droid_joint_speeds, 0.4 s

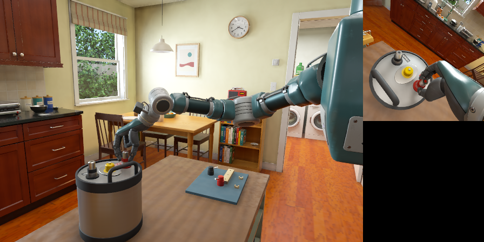R joints 61 31 -63 89 44 -67 48, 648 -40 1042, -2 15 -99, 99 13 0, 18, tips 14 30 124, 24 63 125, 6 64 126, -10 41 57, -22 41 51. Torso joints 828. Base. Camera 147 521 1310, 46 -87 -19, -88 -47 2

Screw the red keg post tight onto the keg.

[-0.01, -0.51, 0.00, -0.18, -0.84, -1.22, 1.77, 0.97, 0.000, 0.000, 0.000, 0.000, 0.000, 0.000, 0.000, 0.000, 0.000, -0.001, 0.002, -0.003, -0.001, 0.003, -0.004, 0.001, 0.000, 0.000, 0.000]
